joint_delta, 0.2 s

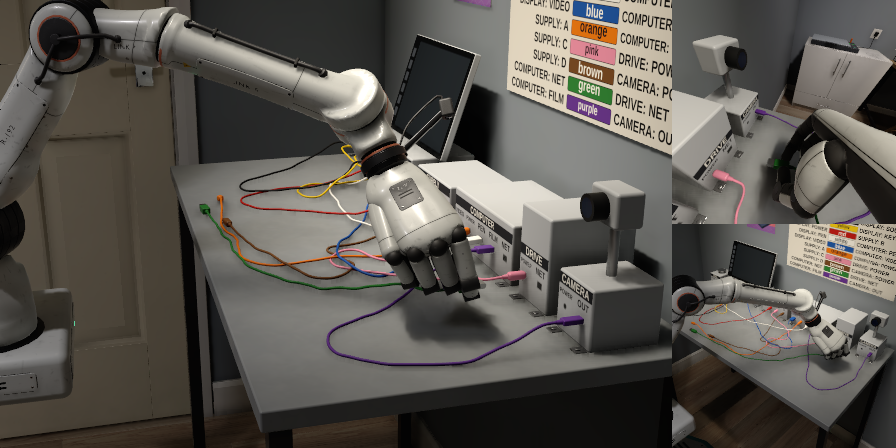R joints 25 27 82 -44 50 81, 723 -364 841, 42 8 -91, -4 -99 -11, 0, tips 23 51 154, 26 82 157, 9 64 88, -14 61 79, -32 60 72. Torso joints 290. Base. Camera 268 -1483 1327, 23 92 -31, 97 -24 -1

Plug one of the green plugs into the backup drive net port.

R483553423475549514499t502510496i502489494m500501499r500500499l501500500 B500500500
